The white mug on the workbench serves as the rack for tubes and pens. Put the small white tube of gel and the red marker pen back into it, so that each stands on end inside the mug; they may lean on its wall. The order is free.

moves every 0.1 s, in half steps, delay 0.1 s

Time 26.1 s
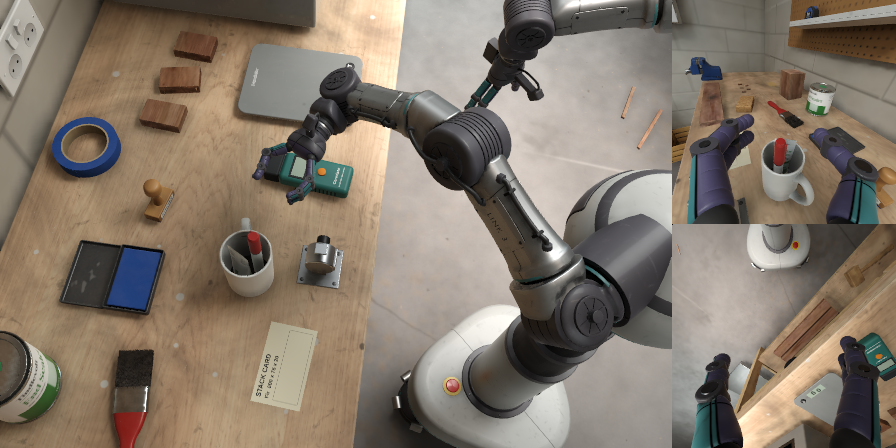C564 R565693398500600500421500439083t500450596i508549597m492549597e620640393 L484690357443513419418500557047t500530596i508471597m492471597e544663356

done
